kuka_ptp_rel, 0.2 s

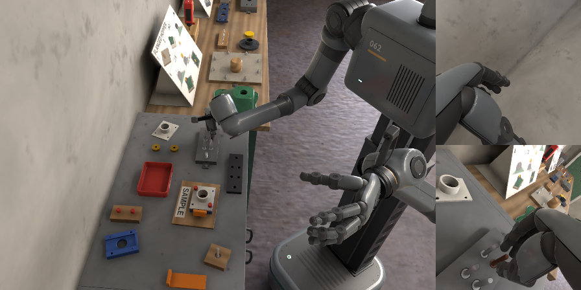R joints -2 12 -4 100 -24 -112 107, 405 -406 969, -1 0 -100, -36 -93 1, 15, tips 17 31 123, 25 63 124, 6 63 124, -13 40 66. L joints -2 23 -18 137 -30 -48 125, 553 189 1357, 83 -55 -7, -55 -82 -13, 96, tips 17 13 122, 29 -106 123, 6 -107 125, -18 -107 121. Torso joints 856. Base. Camera 902 435 1890, -37 -59 -71, -86 52 1

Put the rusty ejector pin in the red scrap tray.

R: PTP_REL {A1 -0.15, A2 -0.17, A3 -0.10, A4 -0.88, A5 -0.02, A6 0.90, A7 0.49}
R: GRIP(17.9)
